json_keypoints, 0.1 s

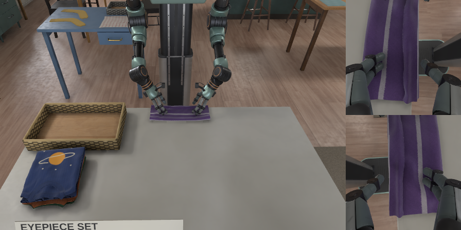R 238 -78 19, 9 52 -85, 100 -4 8, 80, tips 0 -49 145, 12 47 147, -12 48 147. L 245 92 19, 5 -53 -85, -100 4 -8, 75, tips 0 45 146, 12 -45 147, -12 -49 147. Base. Camera 1281 -74 872, -75 3 -66, 4 100 0
{"right": {"points": [227.1, -140.3, 121.0, 188.1, -75.9, 15.0, 287.6, -80.0, 23.0], "thumb": [0.0, -49.3, 145.3], "index": [11.5, 47.3, 146.6], "middle": [-11.5, 48.0, 146.7]}, "left": {"points": [238.9, 154.6, 120.7, 197.2, 93.3, 15.0, 292.0, 89.8, 22.5], "thumb": [0.0, 45.4, 145.8], "index": [11.5, -44.5, 146.7], "middle": [-11.5, -49.2, 146.6]}, "base": [0.0, 0.0, 0.000]}

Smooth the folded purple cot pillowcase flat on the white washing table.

{"right": {"points": [222.0, -140.2, 119.6, 182.1, -76.5, 14.1, 279.4, -78.8, 21.0], "thumb": [0.0, -49.0, 145.3], "index": [11.5, 47.4, 146.6], "middle": [-11.5, 44.1, 146.8]}, "left": {"points": [228.8, 154.9, 119.3, 185.3, 93.0, 13.8, 284.2, 91.0, 20.7], "thumb": [0.0, 48.8, 145.8], "index": [11.5, -47.5, 146.7], "middle": [-11.5, -47.3, 146.8]}, "base": [0.1, 0.0, 0.000]}
